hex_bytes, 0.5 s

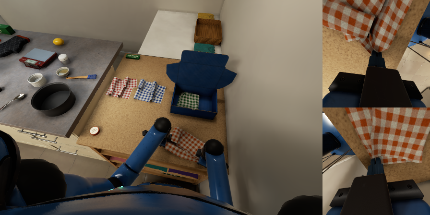R 220 814 193, 0 100 0, 46 0 89, 2. L 6 793 287, 0 100 0, -22 0 -98, 2. Base. Head 7 56. Camera 830, 0 83 56, 100 0 0

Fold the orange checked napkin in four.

8F38DA5A0735804698F4972877F6A18D98149AAF99800800800800800
